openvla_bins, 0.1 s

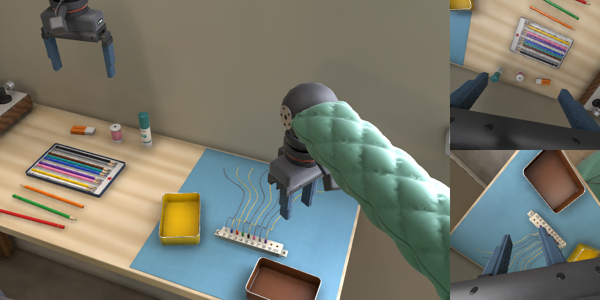R 129 100 841, 0 76 65, -80 39 -46, 42. L -293 -172 965, 0 76 65, -97 -15 17, 110. Camera 754, 0 -76 -65

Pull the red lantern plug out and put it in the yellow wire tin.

118 129 133 128 118 119 98 128 128 128 128 128 128 255
